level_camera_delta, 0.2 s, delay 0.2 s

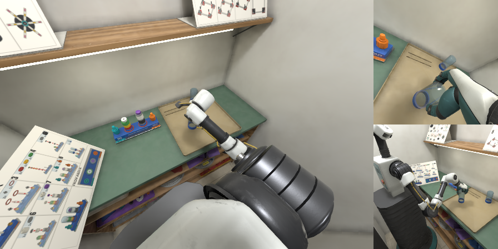R 40 529 500, 0 100 0, -15 0 99, 51, tips 15 15 124, 24 80 125, 6 80 125, -9 40 59, -21 40 54. Base. Head -38 50. Camera 669, 0 77 63, 100 -1 0

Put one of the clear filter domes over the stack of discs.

R432447508500507500485t501513498i499492499m500493499r499502496l500502497 B500500500
